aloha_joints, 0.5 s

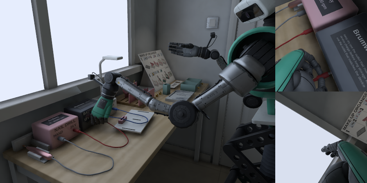R joints 21 14 -10 136 19 -43 99, 533 -78 345, 48 86 17, 87 -48 1, 96, tips 15 -12 123, 21 106 124, 4 106 125, -13 107 122, -28 104 102. L joints 48 26 -3 74 9 -97 104, 633 417 26, 40 -32 -86, 19 -89 42, 1, tips 17 -35 106, 19 -55 109, 7 -46 62, -10 -44 56, -22 -42 51. Torso joints 183. Base. Camera -33 933 417, 62 -73 -29, -77 -64 -1
[0.843, 0.451, -0.057, 1.294, 0.157, -1.700, 1.813, 0.01, 0.017, -0.035, 0.106, 0.019, -0.055, 0.109, 0.007, -0.046, 0.062, -0.010, -0.044, 0.056, -0.022, -0.042, 0.051, 0.365, 0.240, -0.172, 2.379, 0.336, -0.746, 1.723, 1.00, 0.015, -0.012, 0.123, 0.021, 0.106, 0.124, 0.004, 0.106, 0.125, -0.013, 0.107, 0.122, -0.028, 0.104, 0.102, 0.183, 0.000, 0.000, 0.000]

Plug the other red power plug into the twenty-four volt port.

[0.952, 0.416, -0.088, 1.145, 0.103, -1.727, 1.882, 0.00, 0.021, -0.059, 0.090, 0.025, -0.031, 0.088, 0.007, -0.046, 0.062, -0.010, -0.044, 0.055, -0.022, -0.042, 0.051, 0.370, 0.237, -0.176, 2.372, 0.334, -0.746, 1.722, 1.00, 0.015, -0.012, 0.123, 0.021, 0.106, 0.124, 0.004, 0.106, 0.125, -0.013, 0.107, 0.122, -0.028, 0.104, 0.102, 0.183, 0.000, 0.000, 0.000]
